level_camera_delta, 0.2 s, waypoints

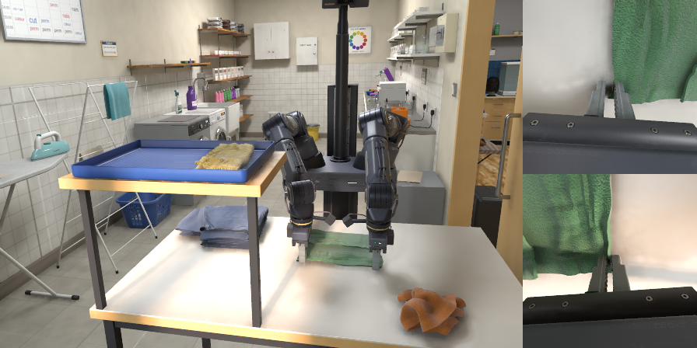R 110 599 1181, 2 99 12, -22 12 -97, 7. L 323 599 1126, 2 99 12, 22 -12 97, 12. Base. Camera 1415, -1 27 96, 100 3 0

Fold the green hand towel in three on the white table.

R500493502496500501519 L500492502500500500514 B500501500
